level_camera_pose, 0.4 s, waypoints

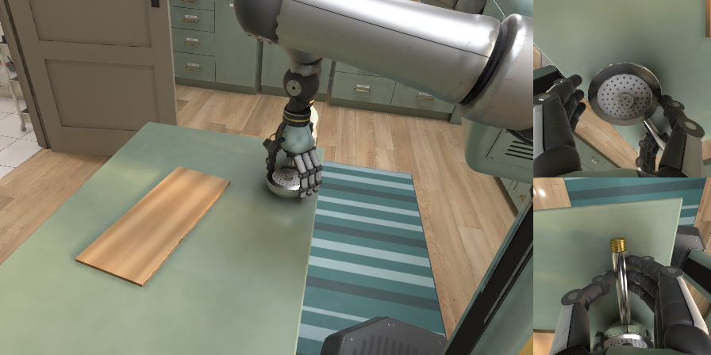R 116 544 925, 1 100 0, 98 -1 -19, 15, tips 0 -18 144, 23 15 146, 0 15 146, -23 15 146. L 87 519 768, -1 100 -2, -67 1 74, 112, tips 0 66 145, 23 -64 147, 0 -64 147, -23 -64 146. Base. Camera 1364, 3 56 83, 100 -6 0
R529636481501600500598499481015t500500500i500500500m500500500r500500500 L522630442499600498433501574112t500500500i500500500m500500500r500500500 B500500500

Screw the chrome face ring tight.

R529636481500600500598500481001t500526487i500483493m500484494r500485494 L522630443499600499400499496113
